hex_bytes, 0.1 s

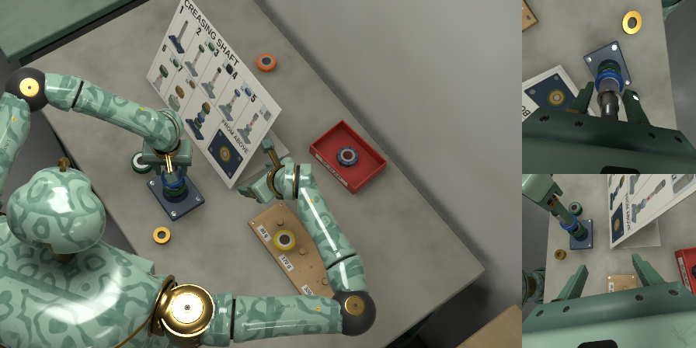R 19 1558 740, -40 81 42, 72 0 69, 80. L -187 1626 791, 0 100 1, -100 0 3, 54. Base. Camera 1760, 2 90 43, 100 -2 0

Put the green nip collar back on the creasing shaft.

80080080080080080046A7FE8037BF800800800819800800800
